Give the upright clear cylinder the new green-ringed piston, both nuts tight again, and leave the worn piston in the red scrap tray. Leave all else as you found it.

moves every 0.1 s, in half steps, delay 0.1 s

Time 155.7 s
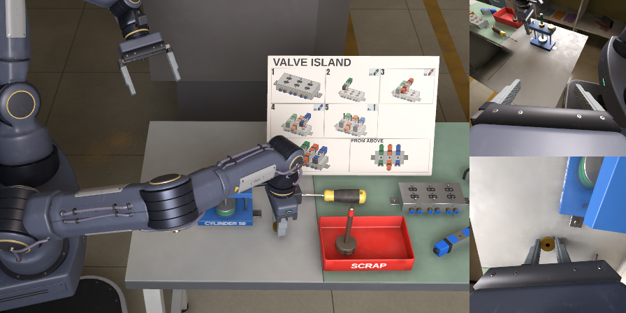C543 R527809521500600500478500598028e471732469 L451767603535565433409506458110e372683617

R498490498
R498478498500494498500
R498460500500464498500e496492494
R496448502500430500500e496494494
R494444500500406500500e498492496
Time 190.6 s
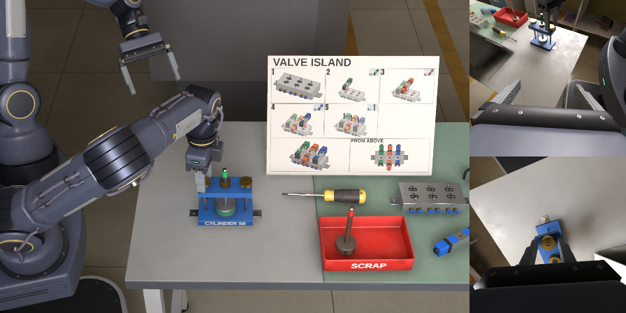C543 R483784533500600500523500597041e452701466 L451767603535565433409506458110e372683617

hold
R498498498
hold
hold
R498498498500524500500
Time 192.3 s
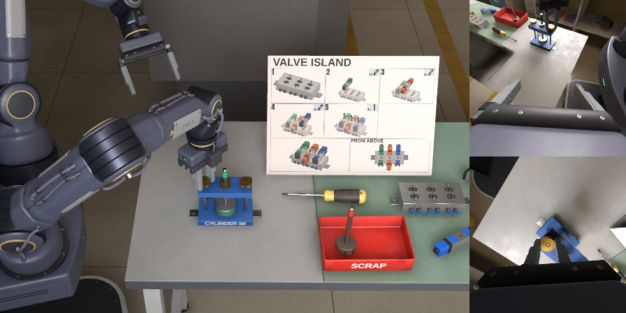C543 R483784533500600500568500573028e449698468 L451767603535565433409506458110e372683617

hold
R498498498500498500510
hold
hold
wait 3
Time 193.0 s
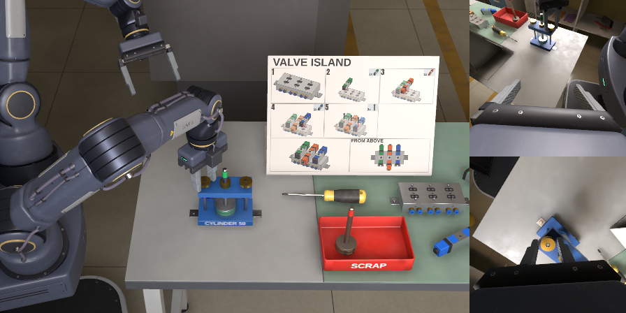C543 R483784533500600500568500574038e449698468 L451767603535565433409506458110e372683617

hold
R498486500
R498468498500498498500
R492450492500480492500
R482438482502460482500
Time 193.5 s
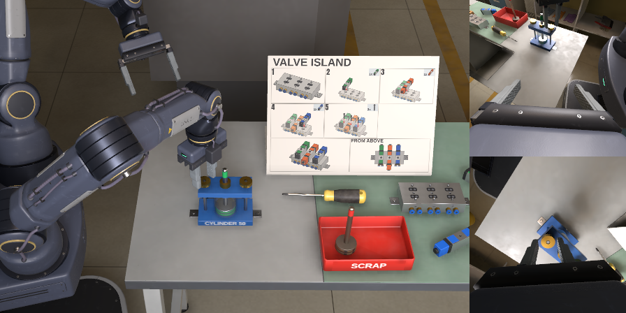C543 R483780533501600500566499575038e448697468 L451767603535565433409506458110e372683617

R470430468498434472500
R464426460494418464500e402454444
R460426458490414462500
R462434460486422464500
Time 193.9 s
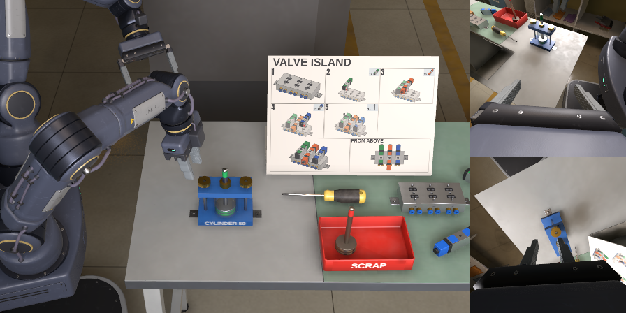C543 R476764525525597504514492599038e426686456 L451767603535565433409506459110e372683617

R468448468486444474500
R476464476490466484500
R488480486494484492500
R494492494
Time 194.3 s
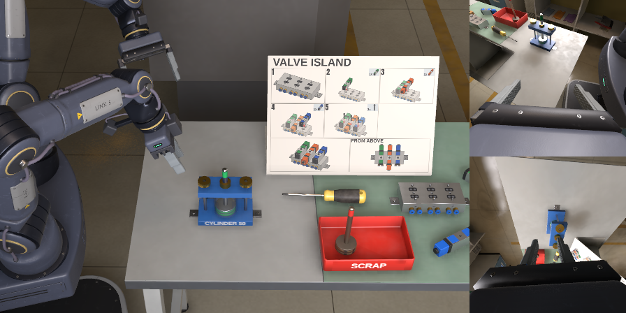C543 R471756520537593506484500599038e407681454 L451767603535565433409506459110e372683617

hold
hold
hold
hold
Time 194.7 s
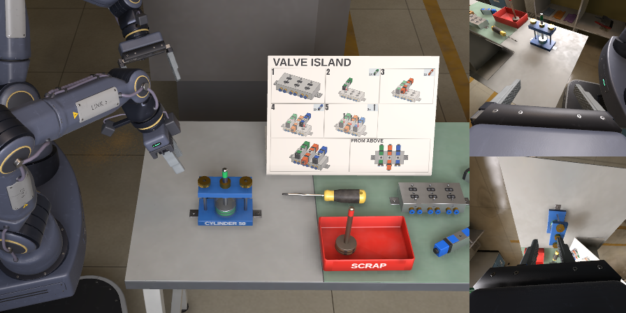C543 R471756520537593506484500599038e407681454 L451767603535565433409506458110e372683617

hold
hold
hold
hold
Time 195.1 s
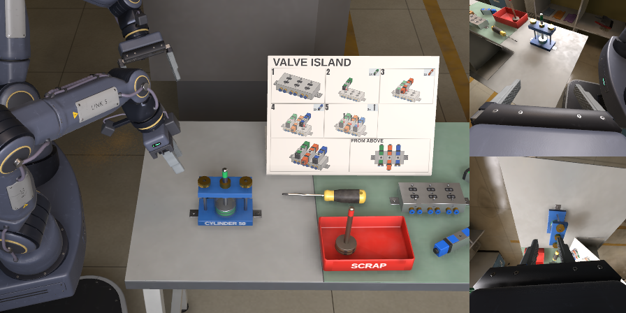C543 R471756520537593506484500599038e407681454 L451767603535565433409506458110e372683617

hold
hold
hold
hold
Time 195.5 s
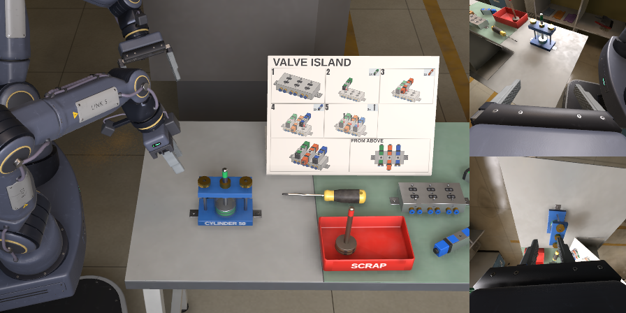C543 R471756520537593506484500599038e407681454 L451767603535565433409506458110e372683617

done
